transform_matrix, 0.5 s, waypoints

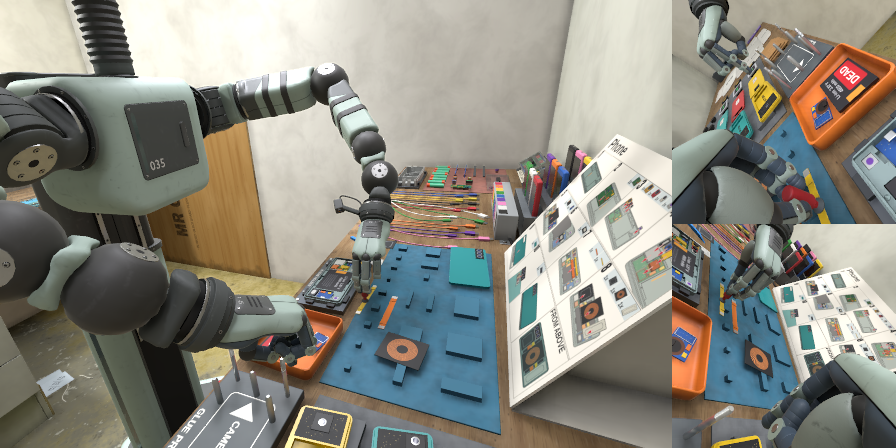R 461 -245 94, 15 15 -98, 69 69 21, 0, tips 18 37 68, 15 39 104, 5 36 63, -9 34 56. L 496 -10 51, 1 -11 -99, -3 99 -11, 5, tips 12 -30 105, 20 -48 105, 5 -48 105, -9 -36 47. Base. Camera 614 -508 381, -29 88 -38, 95 29 -6
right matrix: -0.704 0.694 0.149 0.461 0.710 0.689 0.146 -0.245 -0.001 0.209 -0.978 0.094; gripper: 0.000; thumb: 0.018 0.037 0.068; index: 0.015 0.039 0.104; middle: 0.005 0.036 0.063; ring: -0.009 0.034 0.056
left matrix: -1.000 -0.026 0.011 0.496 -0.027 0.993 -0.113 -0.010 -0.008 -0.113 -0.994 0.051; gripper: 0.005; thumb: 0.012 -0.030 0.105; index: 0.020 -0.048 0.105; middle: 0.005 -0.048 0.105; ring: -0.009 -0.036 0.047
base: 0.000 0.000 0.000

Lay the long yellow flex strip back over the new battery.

right matrix: -0.704 0.694 0.149 0.462 0.710 0.689 0.146 -0.245 -0.002 0.209 -0.978 0.094; index: 0.015 0.040 0.105; ring: -0.009 0.033 0.057
left matrix: -0.999 -0.030 0.012 0.484 -0.031 0.993 -0.117 -0.001 -0.008 -0.117 -0.993 0.065; gripper: 0.000; thumb: 0.013 -0.039 0.102; index: 0.019 -0.042 0.103; middle: 0.005 -0.045 0.104
